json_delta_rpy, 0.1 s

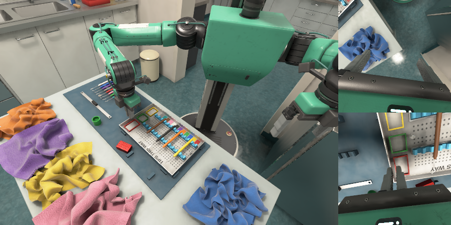R 446 -409 63, 1 1 -100, 51 86 1, 8. L 540 127 251, 0 0 -100, -25 97 1, 110. Base. Camera 883 -165 598, -67 -12 -73, -22 97 5

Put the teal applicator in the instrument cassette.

{"right": {"position": {"x": -13.4, "y": -19.5, "z": 0.1}}}
